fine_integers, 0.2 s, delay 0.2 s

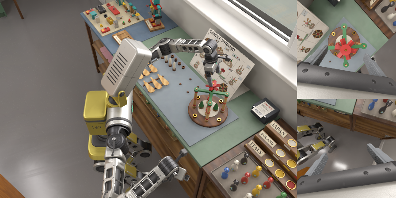R 303 -335 290, 17 30 -94, 87 -50 0, 110. L 558 200 321, 22 -13 -97, -50 -87 0, 100. Base. Camera 225 -881 1508, -2 62 -78, 100 -1 -4
30335,-33455,29026,-25421,-14637,-4433,11000,55809,19970,32114,29465,-7800,3867,9979,0,0,0

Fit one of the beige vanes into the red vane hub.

30349,-33447,29042,-25420,-14636,-4437,11000,55789,19970,32147,29464,-7805,3869,9979,10,-1,155
